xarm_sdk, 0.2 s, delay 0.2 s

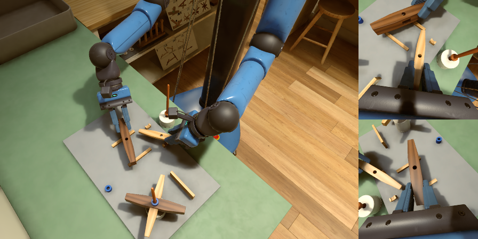R 583 -26 70, 37 52 -77, 82 -58 0, 24. L 523 122 73, 16 -57 -81, -96 -28 0, 21. Base. Camera 816 327 724, -46 -29 -84, -57 82 4
right.set_servo_cartesian([583.0, -26.2, 69.6, 179.9, -39.7, 54.8])
right.set_gripper_position(217)
left.set_servo_cartesian([522.9, 121.5, 72.9, 179.8, -36.0, -73.8])
left.set_gripper_position(186)
base.move(0.0, 0.0, 0.0)

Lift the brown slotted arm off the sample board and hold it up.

right.set_servo_cartesian([560.8, -18.7, 78.3, 180.3, -40.0, 41.8])
right.set_gripper_position(0)
left.set_servo_cartesian([506.0, 132.3, 83.0, 179.7, -35.9, -57.8])
left.set_gripper_position(0)
base.move(0.0, -0.1, 0.0)
